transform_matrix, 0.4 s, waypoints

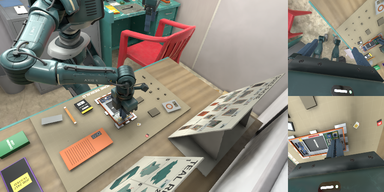R 418 -414 30, -1 0 -100, 82 -57 -1, 4. L 414 -48 273, 0 0 -100, 0 -100 0, 110. Base. Camera 543 -834 614, -9 69 -72, 96 25 12
right matrix: 0.568 0.823 -0.007 0.418 0.823 -0.568 -0.001 -0.414 -0.005 -0.006 -1.000 0.030; gripper: 0.004
left matrix: 1.000 0.001 0.001 0.414 0.001 -1.000 0.000 -0.048 0.001 0.000 -1.000 0.273; gripper: 0.110
base: 0.000 0.000 0.000

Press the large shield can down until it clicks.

right matrix: 0.568 0.823 -0.008 0.418 0.823 -0.568 0.000 -0.414 -0.005 -0.006 -1.000 0.028; gripper: 0.005
